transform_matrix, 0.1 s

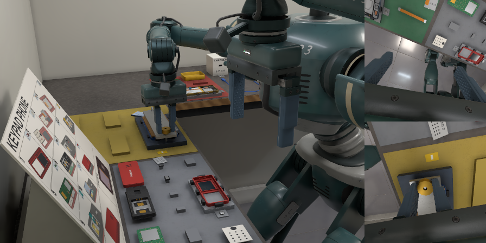R 316 -227 53, 0 1 -100, 99 -11 0, 25. L 366 267 248, 0 0 -100, 0 -100 0, 110. Base. Camera 699 734 475, -38 -85 -37, -91 42 -3
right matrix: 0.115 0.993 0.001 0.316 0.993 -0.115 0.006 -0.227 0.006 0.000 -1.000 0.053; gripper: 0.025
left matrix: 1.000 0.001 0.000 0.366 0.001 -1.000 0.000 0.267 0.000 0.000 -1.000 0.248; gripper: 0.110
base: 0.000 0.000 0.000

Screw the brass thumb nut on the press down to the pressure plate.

right matrix: 0.126 0.992 0.001 0.316 0.992 -0.126 0.006 -0.227 0.006 0.000 -1.000 0.053; gripper: 0.015
